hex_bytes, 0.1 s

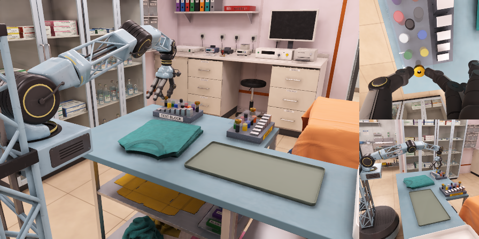R -80 436 1626, -4 100 -3, -67 -4 -74, 22, tips 0 -24 175, 30 115 165, 0 22 178, -30 113 166. Base. Camera 537, 0 34 94, 100 0 0

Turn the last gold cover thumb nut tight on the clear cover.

8008008008037E6A2AF308008008008007E08118008008008007F280A800800800
